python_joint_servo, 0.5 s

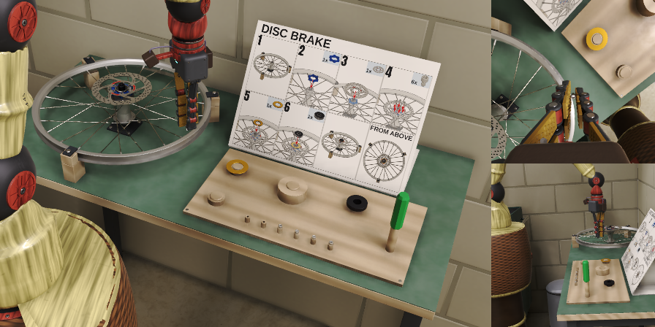R joints 20 16 32 93 0 38 39, 547 -193 127, 0 -1 -100, -86 -51 0, 7. Torso joints 251. Base. Camera -619 -386 969, 78 4 -63, 9 -99 4
arm.servo_j([0.357, 0.283, 0.564, 1.625, -0.008, 0.665, 0.688])
arm.gripper.move(0.007)
torso.move(0.251)
base.move(0.000, 0.000, 0.000)

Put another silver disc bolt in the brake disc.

arm.servo_j([0.140, 0.409, 0.476, 1.440, 0.003, 0.811, 1.322])
arm.gripper.move(0.000)
